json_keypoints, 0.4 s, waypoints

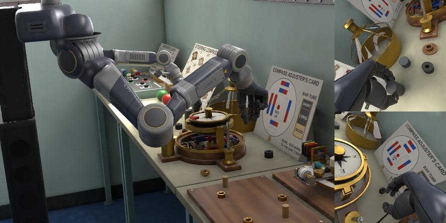R 573 -249 150, 0 -1 -100, 81 58 0, 21, tips 15 29 124, 23 65 126, 6 65 125, -10 40 66, -22 39 60. L 550 286 47, 0 0 -100, -71 70 0, 30, tips 15 -23 124, 24 -68 126, 7 -68 126, -10 -40 66, -22 -39 59. Base. Camera -52 -1599 588, 25 93 -26, 96 -28 -6
{"right": {"points": [573.2, -248.6, 270.1, 556.2, -261.3, 150.2, 589.9, -237.3, 150.0], "thumb": [15.2, 28.8, 124.0], "index": [23.4, 65.1, 125.8], "middle": [5.9, 65.3, 124.9], "ring": [-9.8, 39.9, 66.2], "little": [-21.5, 38.6, 59.7]}, "left": {"points": [549.7, 286.1, 167.3, 531.9, 303.8, 47.3, 567.4, 268.6, 47.2], "thumb": [14.8, -22.9, 124.4], "index": [23.9, -67.5, 126.0], "middle": [6.6, -68.5, 125.6], "ring": [-10.1, -40.2, 65.9], "little": [-21.6, -39.5, 59.3]}, "base": [0.0, 0.0, 0.000]}

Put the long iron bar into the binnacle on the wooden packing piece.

{"right": {"points": [573.4, -248.2, 270.0, 556.6, -260.8, 150.1, 590.1, -236.9, 149.9], "thumb": [15.3, 28.8, 124.0], "index": [23.3, 65.0, 125.8], "ring": [-9.8, 39.8, 66.2], "little": [-21.3, 38.6, 59.7]}, "left": {"points": [545.4, 278.0, 188.3, 533.6, 289.7, 68.3, 557.0, 266.4, 68.3], "thumb": [16.5, -42.4, 120.0], "index": [23.0, -59.9, 123.7], "middle": [5.7, -61.0, 122.9], "ring": [-10.1, -40.2, 61.0], "little": [-20.5, -39.5, 56.0]}}
